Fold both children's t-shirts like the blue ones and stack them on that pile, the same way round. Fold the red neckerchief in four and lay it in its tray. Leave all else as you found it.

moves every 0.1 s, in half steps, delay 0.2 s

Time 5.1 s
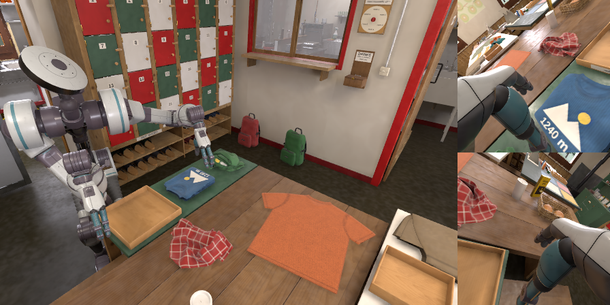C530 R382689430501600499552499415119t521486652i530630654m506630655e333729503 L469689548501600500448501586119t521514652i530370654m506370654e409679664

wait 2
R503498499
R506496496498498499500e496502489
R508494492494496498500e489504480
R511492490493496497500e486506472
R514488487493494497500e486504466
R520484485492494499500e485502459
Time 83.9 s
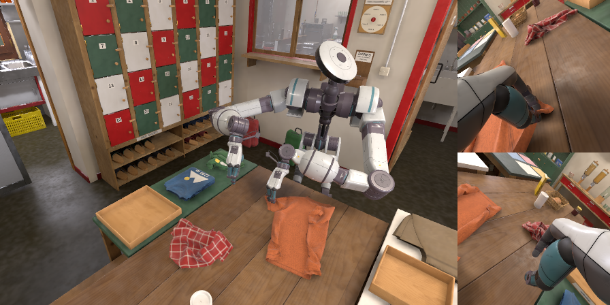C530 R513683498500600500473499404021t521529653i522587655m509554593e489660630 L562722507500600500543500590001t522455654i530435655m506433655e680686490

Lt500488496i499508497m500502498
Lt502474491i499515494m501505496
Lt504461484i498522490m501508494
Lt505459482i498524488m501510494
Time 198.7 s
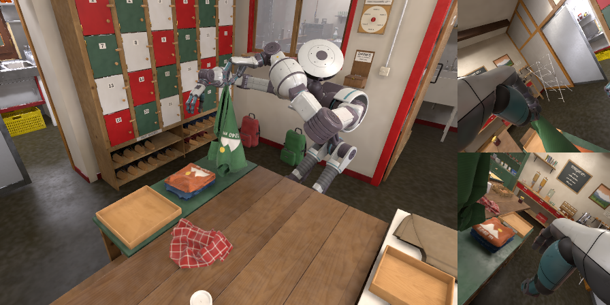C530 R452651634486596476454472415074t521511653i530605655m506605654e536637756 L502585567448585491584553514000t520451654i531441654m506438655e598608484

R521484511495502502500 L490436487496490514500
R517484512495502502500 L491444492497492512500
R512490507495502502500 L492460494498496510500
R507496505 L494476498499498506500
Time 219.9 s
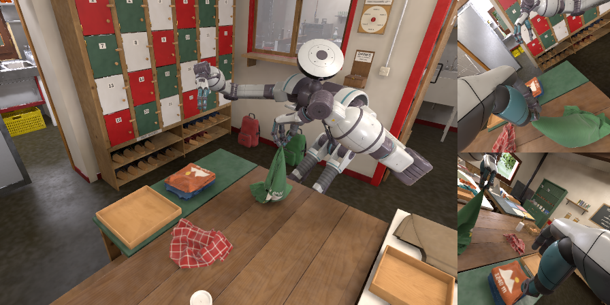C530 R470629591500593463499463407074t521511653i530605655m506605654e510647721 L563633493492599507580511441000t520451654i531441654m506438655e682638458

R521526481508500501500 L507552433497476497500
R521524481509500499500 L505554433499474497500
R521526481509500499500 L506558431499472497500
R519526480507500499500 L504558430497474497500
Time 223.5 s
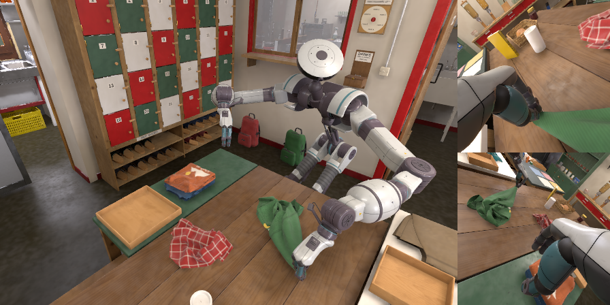C530 R503665562500600499499499400074t521511653i530605655m506605654e501653694 L570708392500600500577500563000t520451654i531441654m506438655e692651461

L498534499
L500522500
hold
hold
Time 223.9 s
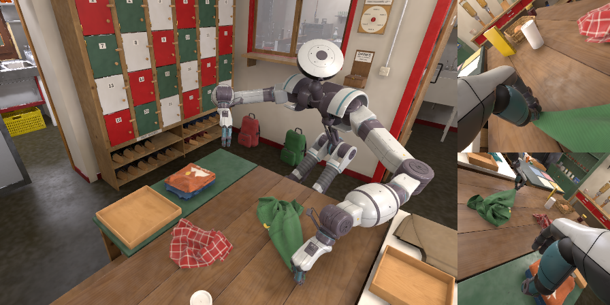C530 R503665562500600499499499400074t521511653i530605655m506605654e501653694 L570715392500600500577500563000t520451654i531441654m506438655e691653461

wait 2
Rt500504500i500497500m500496500 Lt503485494i498507497m500504497
Rt500507500i500493500m500493500 Lt502501498i499492501m500490499
Rt500510500i500490500m500490500 Lt501519500i501475502m500476500
Rt500501500i500499500m500499500 Lt501527501i501470501m500471500
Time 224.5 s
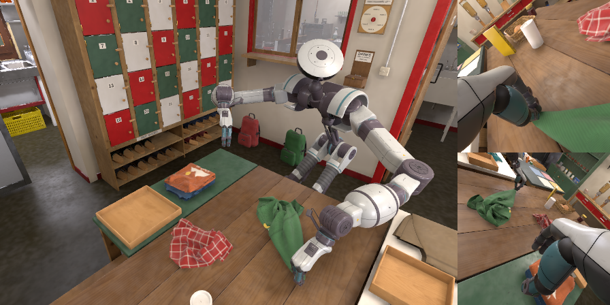C530 R503665562500600499499499400073t521511653i530605655m506605655e501653694 L570715392500600500577500563000t520451653i531440654m506438655e691653461

Rt500506500i500497500m500498500 Lt501524501i499475500
Rt500499500i500498500m500498500 Li498487499
Rt500503500i500495500m500495500
Ri500498500m500499500 Lt500501500
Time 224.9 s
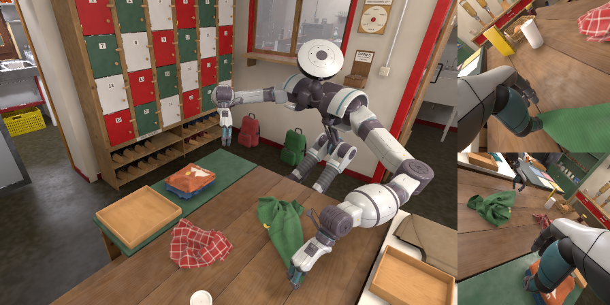C530 R503665562500600499499499400060t521518653i530599655m506598655e501653694 L570715392500600500577500563035t521470654i531416656m506413655e691653461

Rt501511499i500494499m500497499 Li500499500
Rt500501500i500498500m500498500
Rt500501500m500499500
Rm500499500
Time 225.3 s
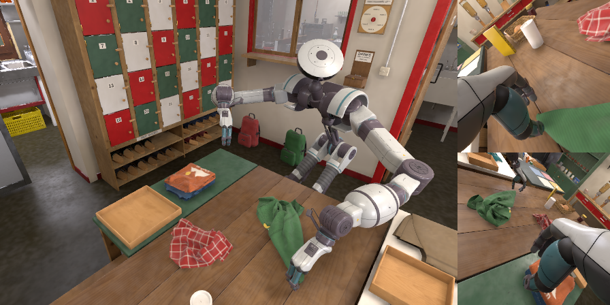C530 R503665562500600499499499400054t521520653i530595655m506595655e501653694 L570715392500600500577500563050t522477653i529408655m505407655e691653461

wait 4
R502500496 L500498500
R504502491 L500492500
R510504482 L500482500
R515506470 L500472500
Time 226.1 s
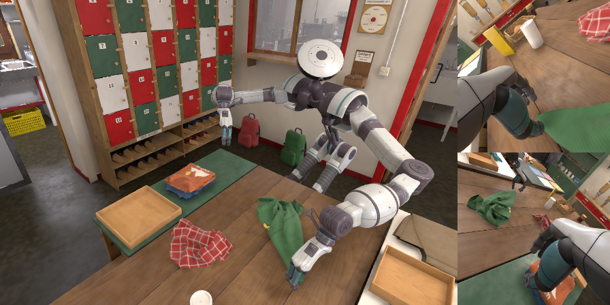C530 R503665562500600499499499400050t521523653i530593655m506593654e501653694 L570715392500600500577500563050t522477653i530407655m505407655e691653461

R522510459502500501500e492502462 L500466500
R525512452e492500453 L500460500
R526514450e494504449 L501458503
R526514450e495508452 L504460506500502500500
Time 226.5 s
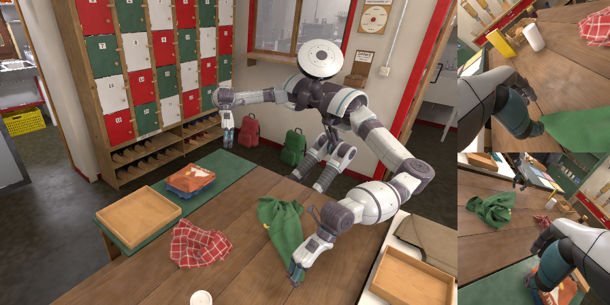C530 R506666556500600500499500400050t521523653i530593655m506593654e500654688 L570710392500600500577500563050t522477653i530407655m505407655e692652461

R525514452500502500500e496508455 L511464516
R524514454500504500500 L519462526502504501500
R523514456 L526462540
R523516456497504501500 L534464547500504500500
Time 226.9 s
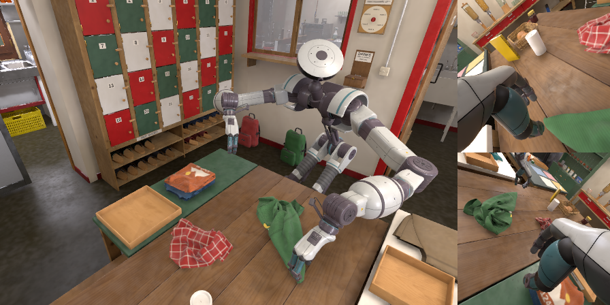C530 R511670546500600501498501400050t521523653i530593655m506593654e499655677 L571702393500600499578500563050t522477653i530407655m505407655e694649461

R521516457 L539466556500504500500
R521518457500504500500 L543466562502504501500
R521516457 L544468569
R521518457499504502500 L545472572503504499500
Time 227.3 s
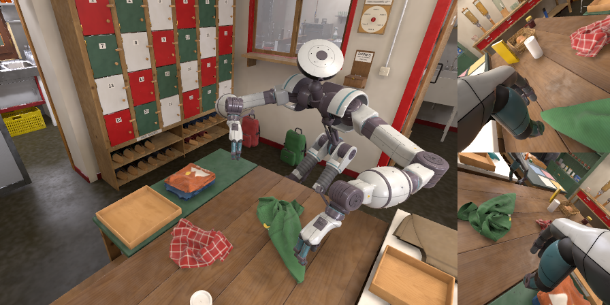C530 R516673536500600500496500400050t521523653i530593655m506593654e499658668 L578694403500600499580501561050t522477653i530407655m505407655e705644463

R520518459 L546476574503504499500
R518518458500502500500e503504462 L546480574
R517516460500504500500e504504465 L543484571502504501500
R518518458e505506463 L542490568
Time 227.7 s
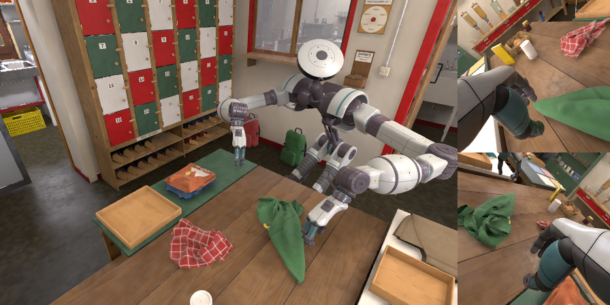C530 R520676528500600501493501400050t521523653i530593655m506593654e499660659 L586689416500600499581501559050t522477653i530407655m505407655e719635467

R516520459497504501500 L537494566503506499500
R516518459497504501500 L533498564503508499500
R513518460500504500500 L530500563503508499500
R514518458500504500500 L529500565503510499500
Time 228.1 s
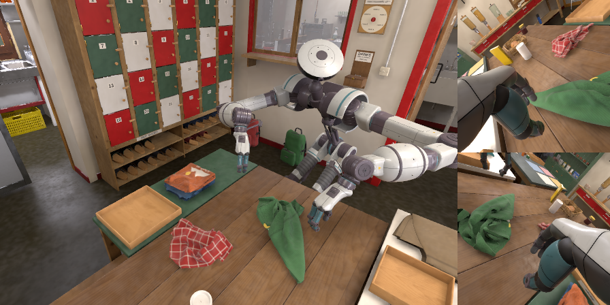C530 R524680518500600500491500400050t521523653i530593655m506593654e500661651 L596685433499600499583501556050t522477653i530407655m505407655e730627472

R511518459500506500500 L527500564502510501500
R512520462499506502500 L526500566502510501500e531476524
R510520461499504502500 L525500568502510501500e531480524
R508520460499504502500 L525500568502510501500
